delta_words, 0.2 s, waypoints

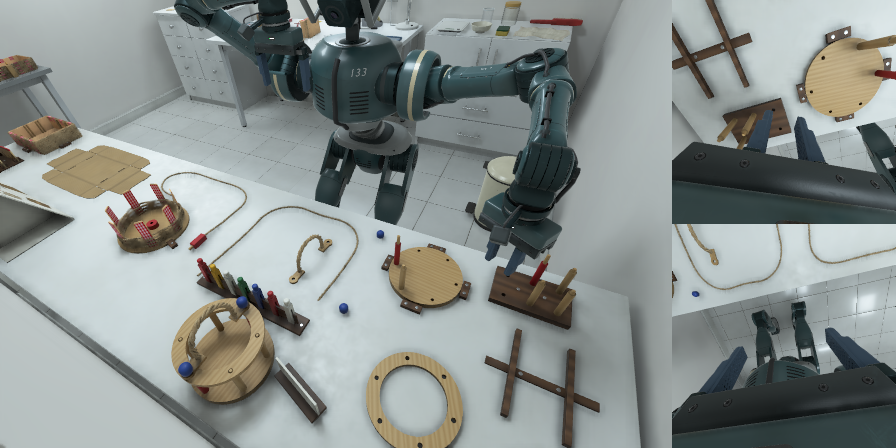R -148 303 840, 0 100 0, -88 0 47, 110. L 272 491 390, -1 100 0, -52 -1 85, 32. Base. Camera 1407, -5 69 72, 100 7 0

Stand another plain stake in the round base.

R right 0 L right 48 down 7 near 10 tipaway 0 B500500500
